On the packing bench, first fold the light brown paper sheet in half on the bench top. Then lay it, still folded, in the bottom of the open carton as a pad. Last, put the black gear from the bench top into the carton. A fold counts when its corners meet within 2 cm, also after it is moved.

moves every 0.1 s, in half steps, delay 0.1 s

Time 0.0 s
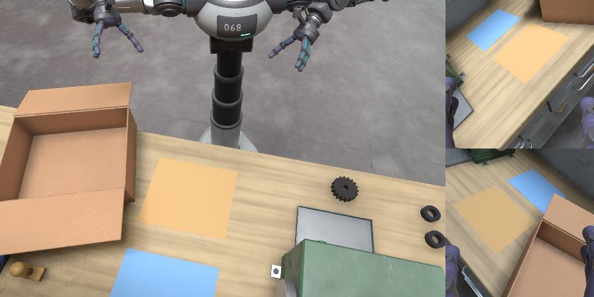C560 R443605377531554422423466446083t500450596i508549597m492549597e404620442 L538613379442555440451536579083t500550596i508451597m492451597e610593434

hold
R500506500 L500506500
R500518500e500518500 L500518500e500518500
R500534500e500536500 L500534500e500536500
R500546500e501546503 L500546500e500546500
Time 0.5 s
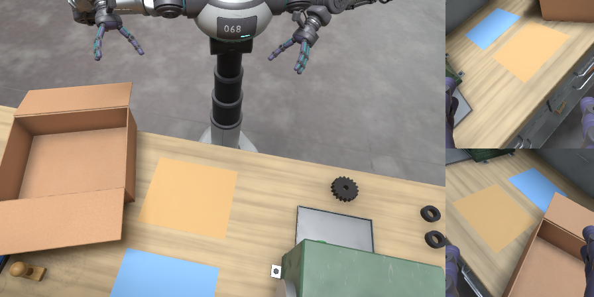C560 R443608377531554422423466446083t500450596i508549597m492549597e404622442 L538616379442555440451536579083t500550596i508451597m492451597e610594434

R500550500e501548503 L500550500e500546500
R500550500e501548503 L500550500e500546500
R500542500e500544500 L500542500e500544500
R500528500e500534493 L500528500e499538502
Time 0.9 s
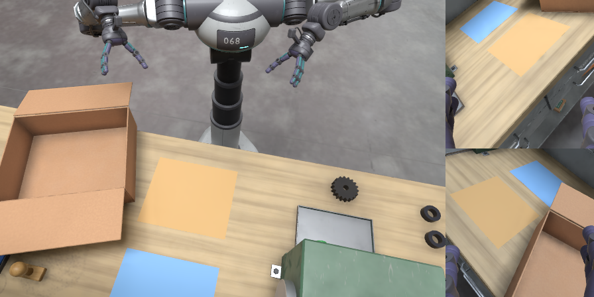C560 R443619377531554422423466446083t500450596i508549597m492549597e404632443 L538627379442555440451536579083t500550596i508451597m492451597e610604434

R500512500 L500512500
hold
hold
hold
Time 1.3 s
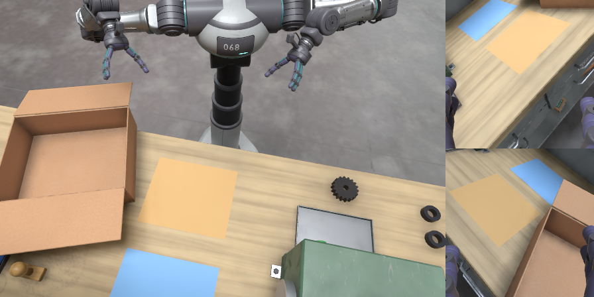C560 R443621377531554422423466446083t500450596i508549597m492549597e404636442 L538629379442555439451536579083t500550596i508451597m492451597e610609434

hold
R509502501501490498500 L497502493502498501500
R517502499499482497500 L491502483503494499500
R525504497500474496500 L485502470504490498500
R530506497501468494500 L481502461505488499500
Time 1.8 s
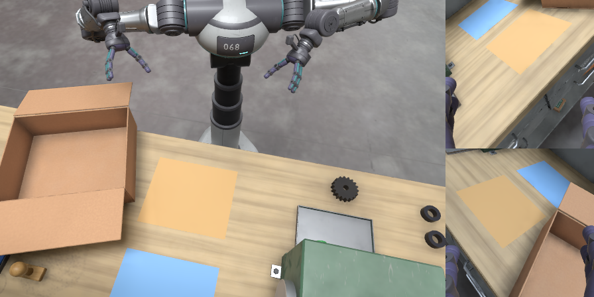C560 R445622377539553425427467440083t500450596i508549597m492549597e404636442 L537630377444556439449535578083t500550596i508451597m492451597e608606431

R531506495500464493500 L477506453507484500500
R534506494500464493500 L473508447510482499500
R534508494501464491500 L468510441510482499500
R535510495502466489500 L464514436507480500500
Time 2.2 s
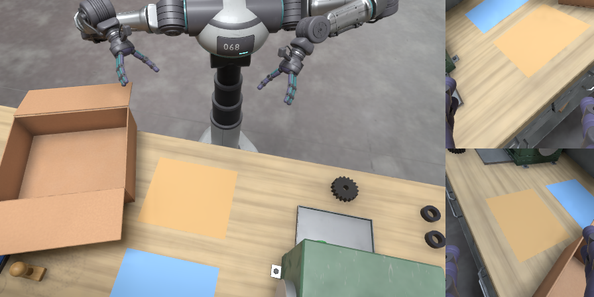C560 R453623376559551438444471422083t500450596i508549597m492549597e404635440 L532631366452561436440531574083t500550596i508451597m492451597e598599420

R535512495501466487500 L458520438506480501500
R535512495499468486500 L454524440506482501500
R536516494500470481500 L454528445506484501500
R537518492502472478500 L452530448505486503500
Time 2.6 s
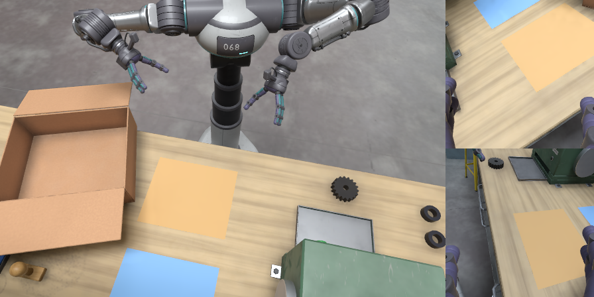C560 R461626375577544455462476411083t500450596i508549597m492549597e404633437 L523636353461564433431527567083t500550596i508451597m492451597e585598408

R539522489502476473500 L450534451504486505500
R540528484503482472500 L451536454504486505500
R540536475505492468500 L448540458503486507500
R540542468507504469500 L448542462503488507500e441540462
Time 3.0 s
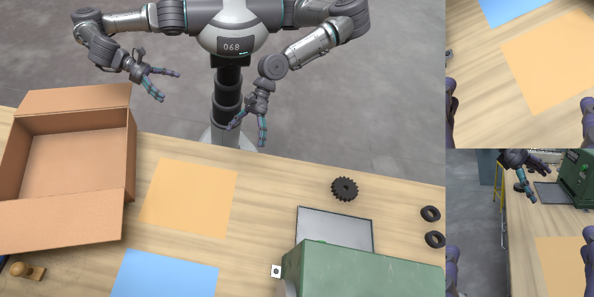C560 R468630373590531468472483405083t500450596i508549597m492549597e404631434 L513642344465565432424523561083t500550596i508451597m492451597e575600400

R534546462511518478500 L449544465503488507500
R527550463513528489500 L448546469502488508500
R519552465513532498500 L448548474504490509500
R511550469512530507500 L451548477504490509500
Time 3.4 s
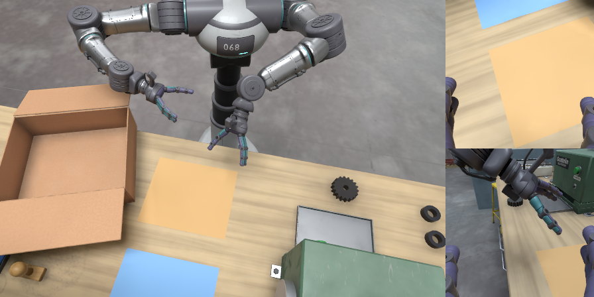C560 R476641364589519458457497410083t500450596i508549597m492549597e406626427 L501653335468565430417517553083t500550596i508451597m492451597e558611392

R506548474512528514500 L455546482504492509500
R504546477515528518500 L458542484502492508500
R502544480513526522500 L463538487502492508500
R496542484512524523500 L467534489503494507500
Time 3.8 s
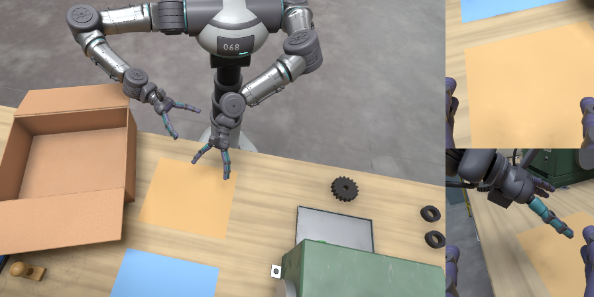C560 R477651359577530444442500419083t500450596i508549597m492549597e407622422 L492662332469565430413510549083t500550596i508451597m492451597e550618391

R494542487512522526500 L475526492501496505500
R494542490513520529500 L482518494501496503500
R493540491513518529500
R493538491514518527500 L497502501
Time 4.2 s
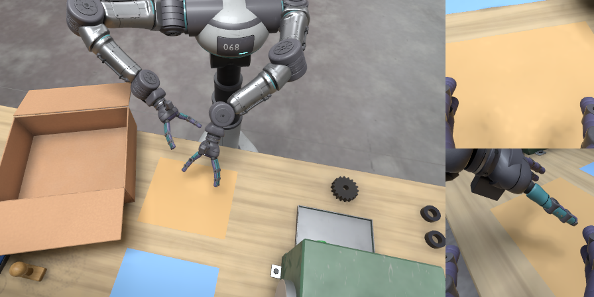C560 R476661356557551436429494430083t500450596i508549597m492549597e418605411 L486668330469564430411506545083t500550596i508451597m492451597e542625391

R494532494512514523500 L500500500
R496526495508510519500
R497514498504506509500
hold
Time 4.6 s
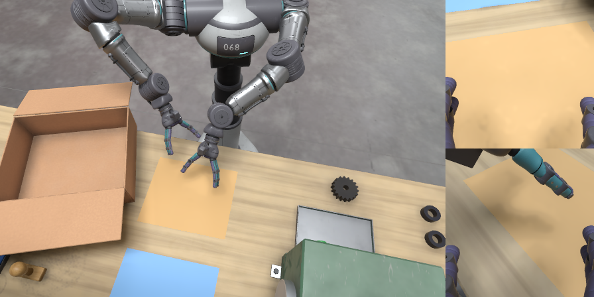C560 R474667354543563436424487436083t500450596i508549597m492549597e426600406 L486668329469564430411506545083t500550596i508451597m492451597e542625391

hold
hold
hold
L499512497
L500526493
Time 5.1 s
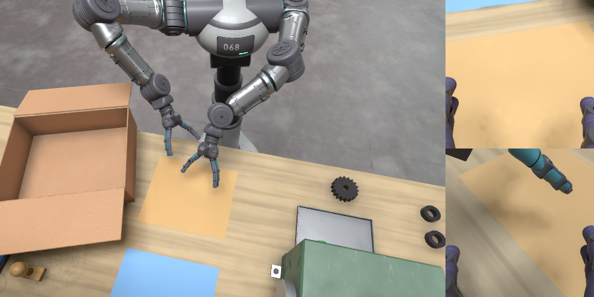C560 R474668354542564436423487437083t500450596i508549597m492549597e427599405 L486668329469564430411506545083t500550596i508451597m492451597e542625391

L499542490
L498552487
L499548490
L499538495
